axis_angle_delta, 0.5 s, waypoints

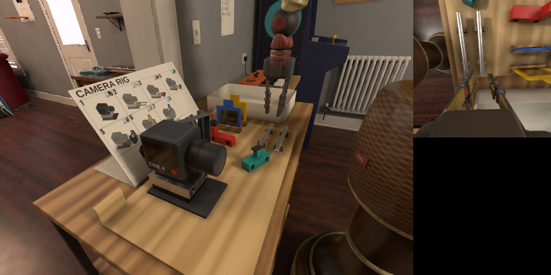R 429 -194 102, 0 0 -100, 94 -34 0, 30. Camera 542 529 394, 17 -85 -50, -98 -17 -6

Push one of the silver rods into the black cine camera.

position: -0.1 0.0 -6.1; rotation: 0.08 0.14 0.99 1.0
